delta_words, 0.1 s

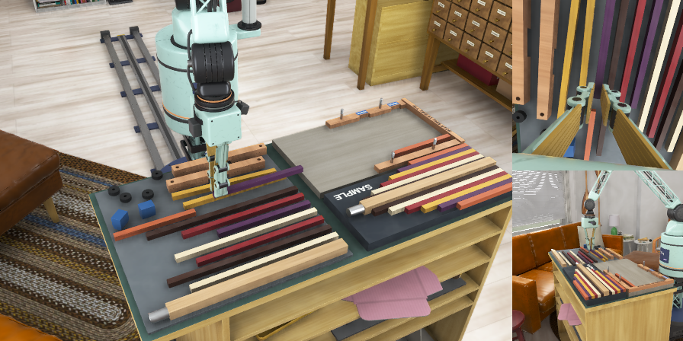R -94 846 1034, 0 100 -1, 43 -1 -90, 14. Camera 927, 0 61 79, 100 0 0

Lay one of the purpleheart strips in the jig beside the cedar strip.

R right 48 up 7 away 23 tipaway 0 close 6
